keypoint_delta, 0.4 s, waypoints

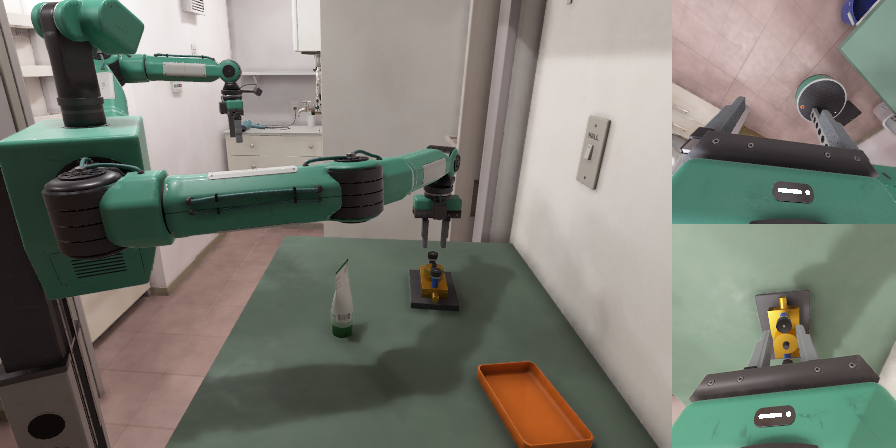R 245 423 969, 0 100 -1, 100 0 -5, 35. L -342 228 1435, 0 100 0, 38 0 -92, 110. Base. Camera 1546, 0 36 93, 100 1 0

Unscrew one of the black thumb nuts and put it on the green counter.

R500502501518501538481500460 L500500499499499501499499501 B500500500
